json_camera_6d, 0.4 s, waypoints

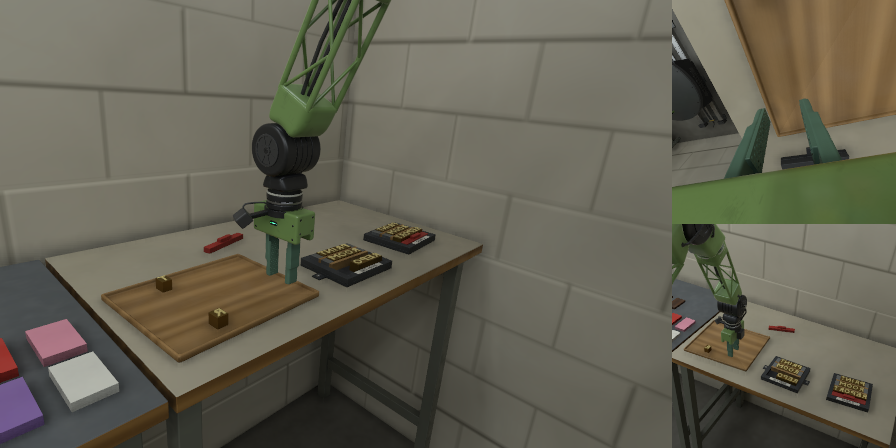R -103 101 781, -8 95 31, -77 -25 58, 40. Base. Camera 395, 8 -95 -30
{"arm": {"position": [-0.103, 0.101, 0.781], "rotation": [-0.630, 0.191, -0.752, -0.772, -0.250, 0.584], "gripper": 0.040}, "base": [0.000, 0.000, 0.000]}

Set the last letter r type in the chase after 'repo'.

{"arm": {"position": [-0.170, 0.121, 0.714], "rotation": [-0.668, 0.175, -0.724, -0.740, -0.257, 0.621], "gripper": 0.040}, "base": [0.000, 0.000, 0.000]}
